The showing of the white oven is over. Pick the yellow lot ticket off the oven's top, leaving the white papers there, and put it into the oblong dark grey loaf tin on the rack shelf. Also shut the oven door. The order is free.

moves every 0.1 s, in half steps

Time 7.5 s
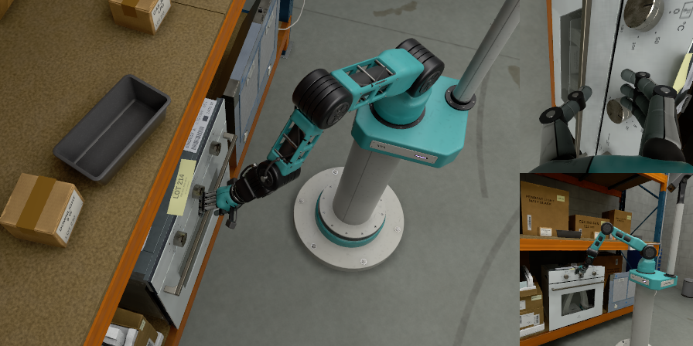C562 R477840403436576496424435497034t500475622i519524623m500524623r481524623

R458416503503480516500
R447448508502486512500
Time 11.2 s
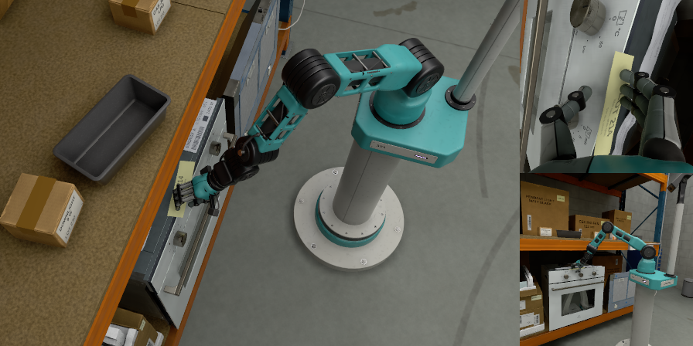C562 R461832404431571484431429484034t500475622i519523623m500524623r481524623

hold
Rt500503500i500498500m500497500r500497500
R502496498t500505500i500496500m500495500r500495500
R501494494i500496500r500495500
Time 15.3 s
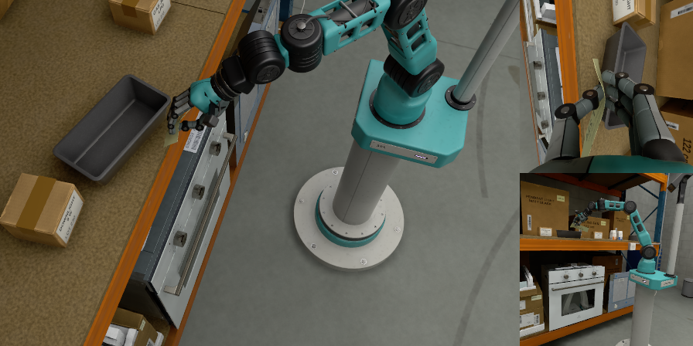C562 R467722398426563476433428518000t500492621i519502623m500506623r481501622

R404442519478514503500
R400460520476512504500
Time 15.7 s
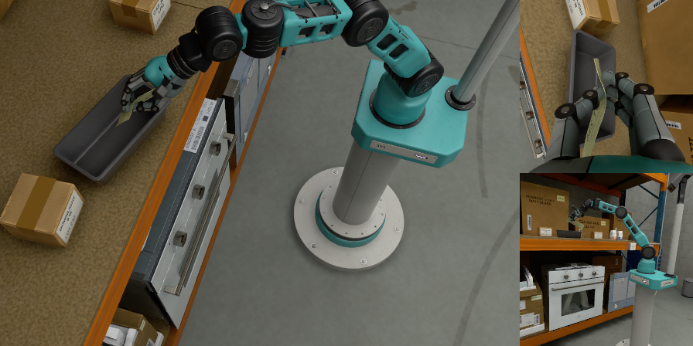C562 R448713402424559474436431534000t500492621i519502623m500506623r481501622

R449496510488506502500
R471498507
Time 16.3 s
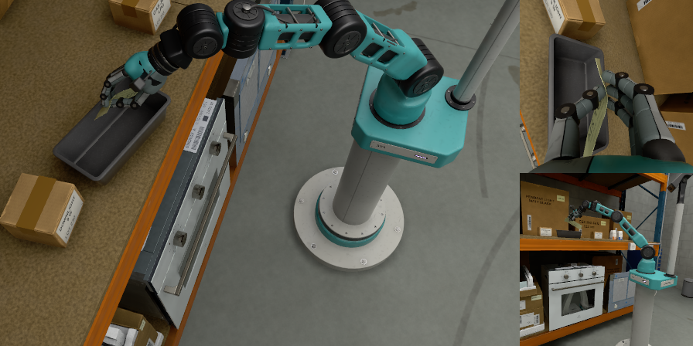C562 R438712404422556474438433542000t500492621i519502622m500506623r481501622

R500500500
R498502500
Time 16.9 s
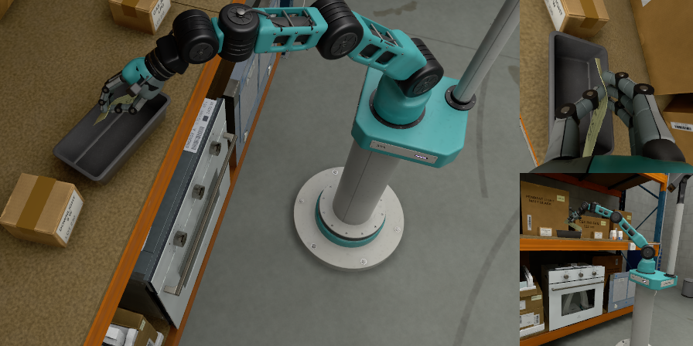C562 R436718403423558473437436544000t500492621i519502622m500506623r481501622

R477554496495504493500
R477556496495504493500
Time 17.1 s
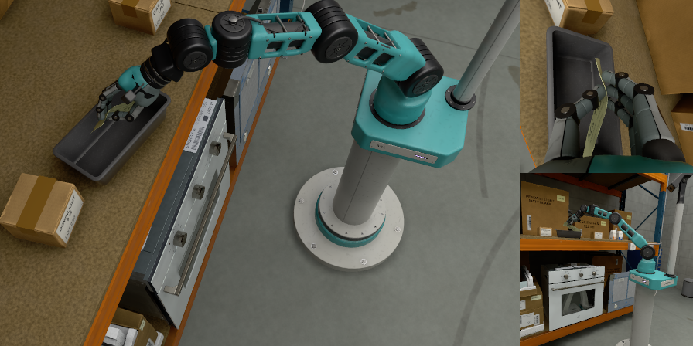C562 R434724402424560473436439546000t500492621i519502622m500506623r481501622

R477552498495504493500
R482544499495504495500
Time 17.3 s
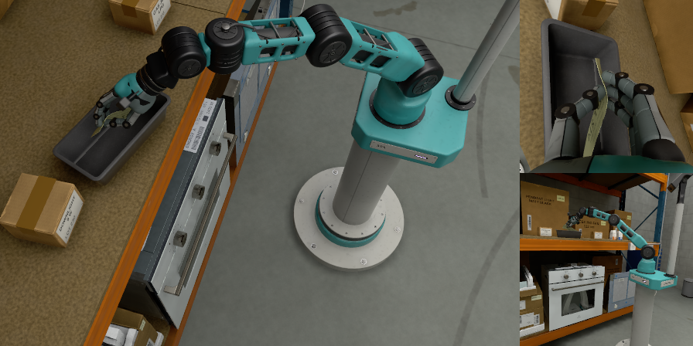C562 R431730402425561473435441548000t500492621i519502622m500506623r481501622

R488530498495502497500
R493518497498502498500
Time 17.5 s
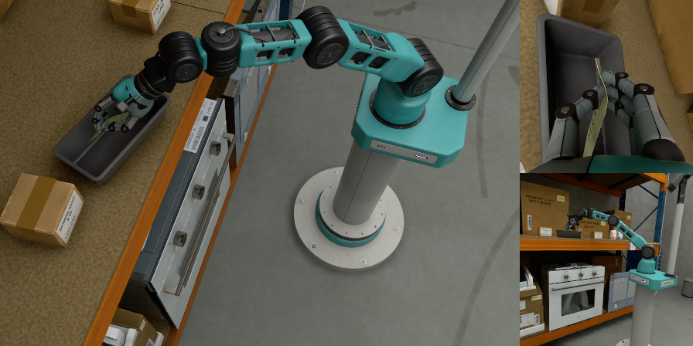C562 R430733402426561473435443550000t500492621i519502622m500506623r481501622

hold
hold
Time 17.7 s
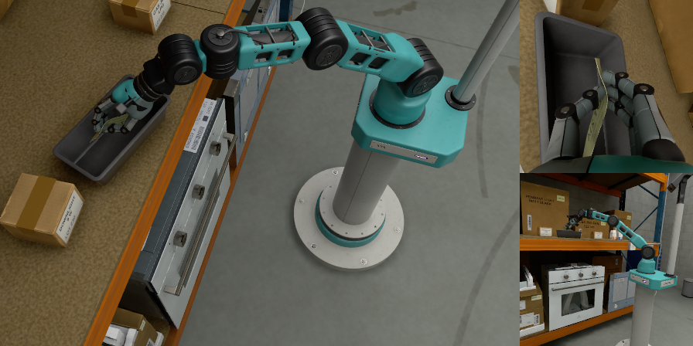C562 R430733402426561473435443550000t500492621i519502622m500506623r481501622

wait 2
Rt500505497i500499499m500497498r500499499
Rt500498499i500506500m500503499r500507500
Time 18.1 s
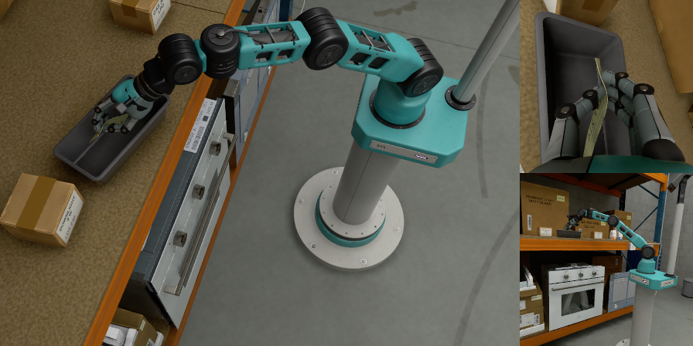C562 R430733402426561473435443550000t500492621i519502622m500506623r481501622

Rt500488500i500516501m500513500r500516501
Rt500484501i500516501m500516501r500519501
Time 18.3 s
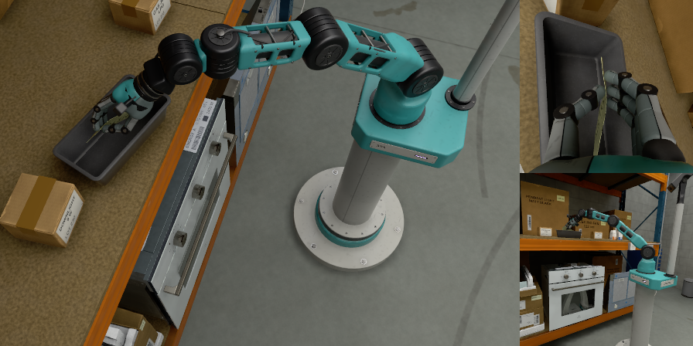C562 R430733402426561473435443550004t500490621i519508623m500509623r481507623

Rt500486501i500515501m500514501r500516501
Ri500509500m500508500
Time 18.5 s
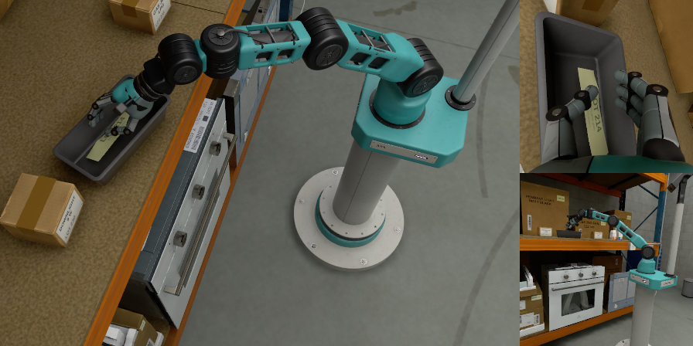C562 R430733402426561473435443550020t500482622i519516623m500517624r481516623

hold
hold
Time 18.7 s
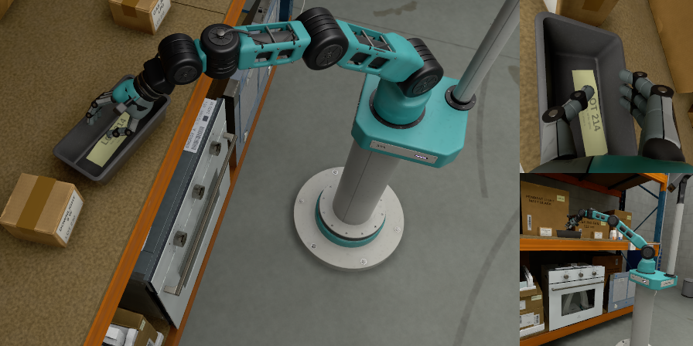C562 R430733402426561473435443550031t500477622i519522623m500522623r481522624

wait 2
R500498502
R504490501
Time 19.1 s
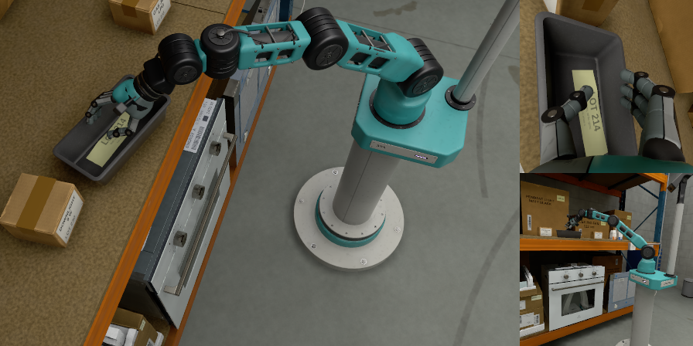C562 R430733402426561473435443550032t500476622i519522623m500523623r481523624

R511478504
R521464507
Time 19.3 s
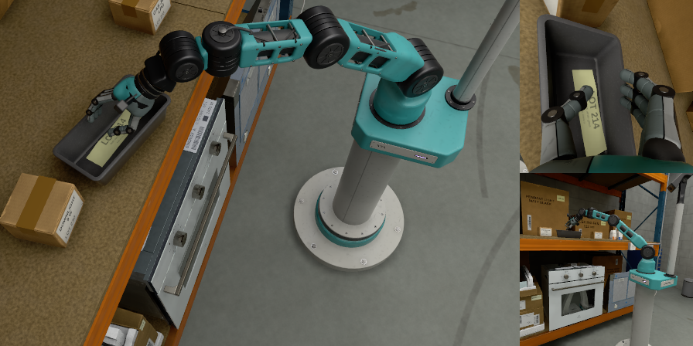C562 R431731402426561473435443550032t500476622i519522623m500523623r481523624

R534452513
R551444518
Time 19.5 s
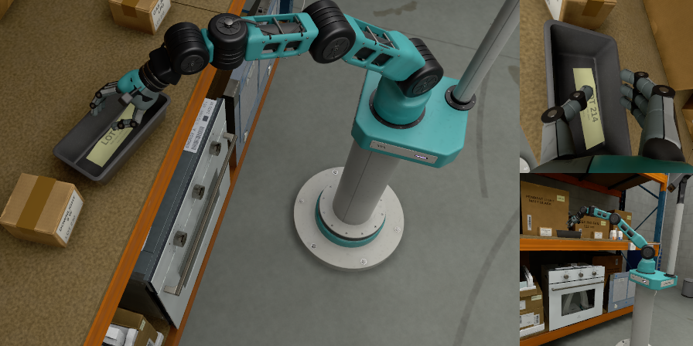C562 R435725404426561473435443550032t500476622i519522623m500523623r481523624

R566450522
R579460526
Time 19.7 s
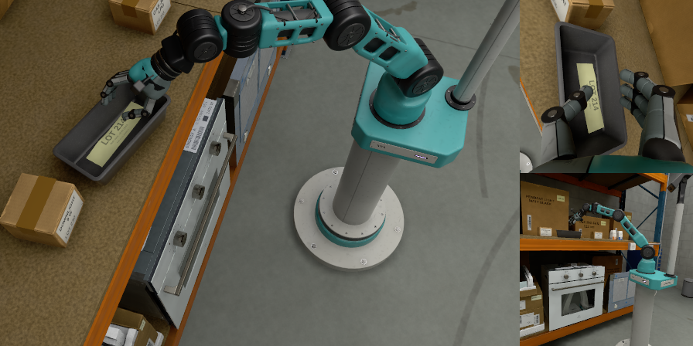C562 R442719406425561473435443550032t500476622i519522623m500523623r481523624

R577474526
R569482526
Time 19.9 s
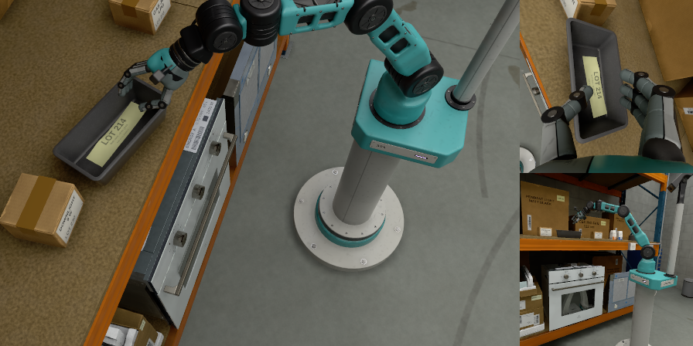C562 R451716409425561473435443550032t500476622i519522623m500523623r481523624

R553488518
R536492512
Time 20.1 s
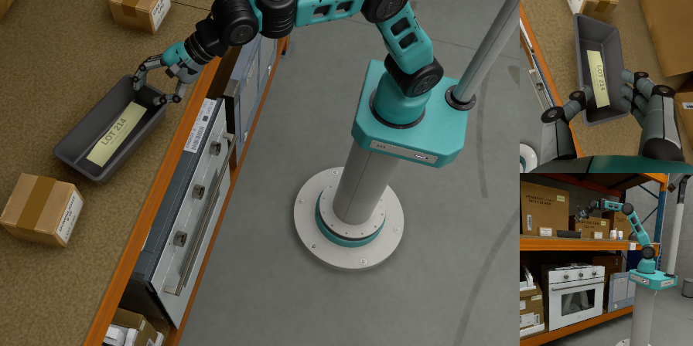C562 R457715412425561473435443550032t500476622i519522623m500523623r481523624

R519498507
hold
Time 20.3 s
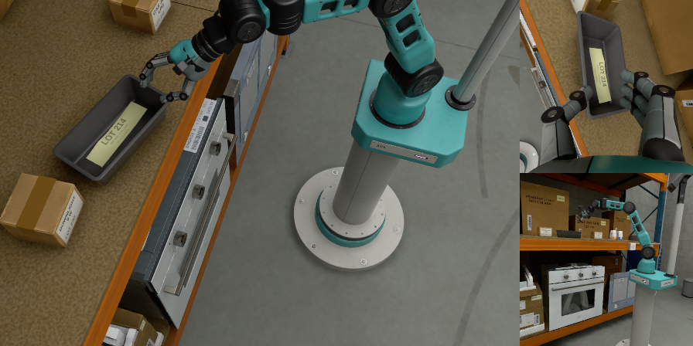C562 R459715412426561474435443550032t500476622i519522623m500523623r481523624

hold
hold
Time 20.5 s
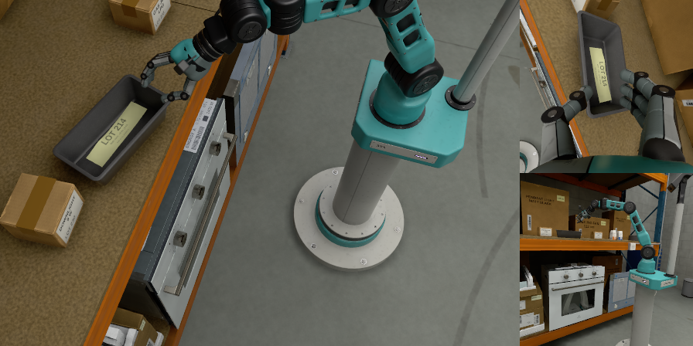C562 R459714412426561474435443550032t500476622i519522623m500523623r481523624

hold
hold
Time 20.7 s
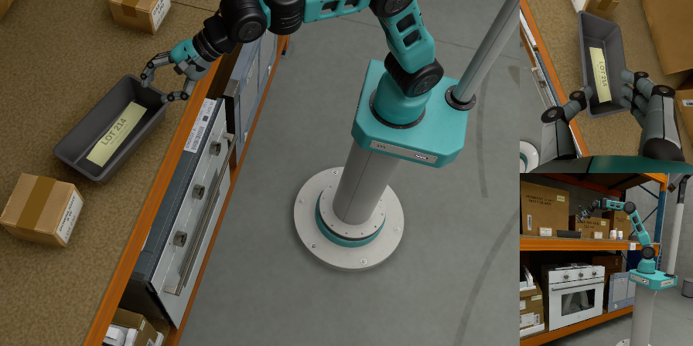C562 R459714412426561474435443550032t500476622i519522623m500523623r481523624

hold
hold
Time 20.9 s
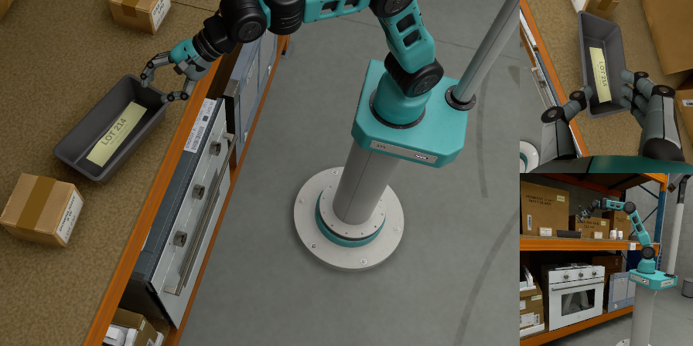C562 R459714412426561474435443550032t500476622i519522623m500523623r481523624

hold
hold
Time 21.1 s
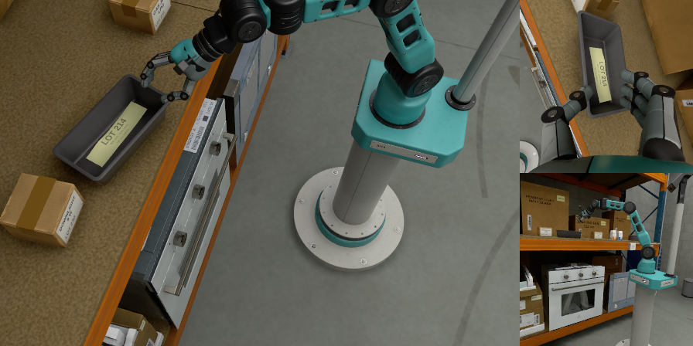C562 R459714412426561474435443550032t500476622i519522623m500523623r481523624

done
